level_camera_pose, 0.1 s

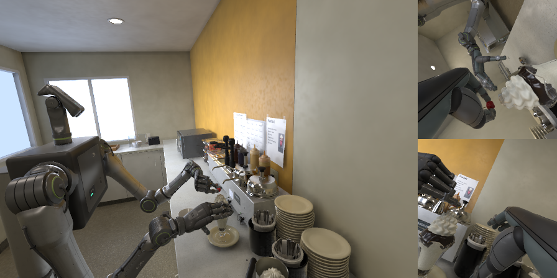R 3 499 739, 63 64 44, 66 -74 14, 114, tips 18 -13 147, 25 124 148, 5 125 149, -15 125 145, -33 123 122. L 13 433 887, 88 12 -47, 47 0 88, 6, tips 18 -39 148, 18 -73 149, 8 -52 81, -11 -49 72, -25 -48 66. Camera 712, -1 20 98, 100 6 0
R501625435563564544566426514114t500500500i500500500m500500500r500500500l500500500 L503608472588512453547500588006t500500500i500500500m500500500r500500500l500500500

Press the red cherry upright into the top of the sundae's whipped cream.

L504609472587517454546506589000t500497499i500503499r500501501l501500501
